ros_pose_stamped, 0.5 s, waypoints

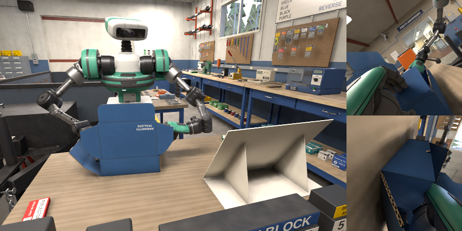R 511 -119 839, 85 3 -53, 2 100 8, 0, tips 18 37 107, 19 51 108, 7 45 62, -11 43 56, -22 42 51. L 483 121 900, -4 -69 -73, 3 73 -69, 47, tips 15 -15 125, 21 -77 125, 4 -78 126, -12 -79 122, -28 -81 110. Base. Camera 1259 -1 1252, -93 22 -29, 23 97 0
right_pose: {position: {x: 0.5109, y: -0.1188, z: 0.8390}, orientation: {x: 0.025, y: 0.875, z: 0.029, w: 0.482}}
right_gripper: {position: 0.0000}
right_thumb: {thumb_x: 0.0182, thumb_y: 0.0373, thumb_z: 0.1070}
right_index: {index_x: 0.0193, index_y: 0.0510, index_z: 0.1083}
right_middle: {middle_x: 0.0066, middle_y: 0.0453, middle_z: 0.0618}
right_ring: {ring_x: -0.0105, ring_y: 0.0430, ring_z: 0.0557}
right_little: {little_x: -0.0220, little_y: 0.0417, little_z: 0.0505}
left_pose: {position: {x: 0.4827, y: 0.1212, z: 0.9003}, orientation: {x: -0.019, y: -0.929, z: 0.370, w: 0.014}}
left_gripper: {position: 0.0474}
left_thumb: {thumb_x: 0.0151, thumb_y: -0.0152, thumb_z: 0.1246}
left_index: {index_x: 0.0208, index_y: -0.0766, index_z: 0.1254}
left_middle: {middle_x: 0.0040, middle_y: -0.0785, middle_z: 0.1256}
left_ring: {ring_x: -0.0122, ring_y: -0.0794, ring_z: 0.1217}
left_little: {little_x: -0.0277, little_y: -0.0814, little_z: 0.1096}
base: {forward: 0.0000, left: 0.0000, turn_left: 0.000}

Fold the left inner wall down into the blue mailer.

right_pose: {position: {x: 0.5091, y: -0.1197, z: 0.8318}, orientation: {x: 0.021, y: 0.868, z: 0.028, w: 0.495}}
right_gripper: {position: 0.0002}
right_thumb: {thumb_x: 0.0183, thumb_y: 0.0497, thumb_z: 0.0997}
right_index: {index_x: 0.0220, index_y: 0.0394, index_z: 0.0996}
right_middle: {middle_x: 0.0066, middle_y: 0.0452, middle_z: 0.0624}
right_ring: {ring_x: -0.0103, ring_y: 0.0428, ring_z: 0.0557}
right_little: {little_x: -0.0215, little_y: 0.0417, little_z: 0.0505}
left_pose: {position: {x: 0.4823, y: 0.1001, z: 0.8730}, orientation: {x: -0.027, y: -0.973, z: 0.228, w: 0.013}}
left_gripper: {position: 0.0486}
left_thumb: {thumb_x: 0.0149, thumb_y: -0.0155, thumb_z: 0.1249}
left_index: {index_x: 0.0209, index_y: -0.0781, index_z: 0.1259}
left_middle: {middle_x: 0.0040, middle_y: -0.0787, middle_z: 0.1257}
left_little: {little_x: -0.0276, little_y: -0.0813, little_z: 0.1096}
